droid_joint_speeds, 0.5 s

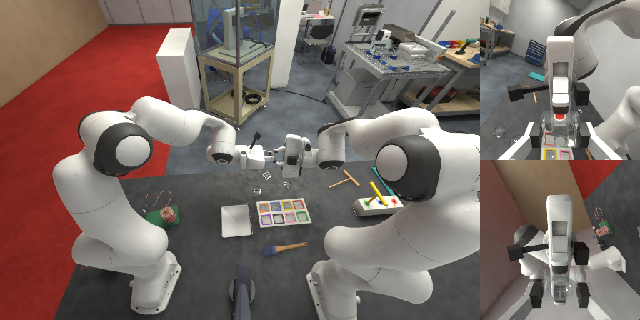R joints -28 3 32 145 93 86 -32, 480 -126 1112, 0 100 0, -44 0 -90, 39. L joints -4 18 41 128 114 61 -126, 480 -103 1111, 0 -100 0, -90 0 44, 39. Camera -82 4 1730, 65 4 -76, 6 -100 0

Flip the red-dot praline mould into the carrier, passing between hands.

[0.00, 0.00, 0.00, 0.00, -0.02, -0.01, 0.01, 1.00, 0.00, -0.01, 0.00, 0.00, -0.01, -0.01, 0.01, 0.30]
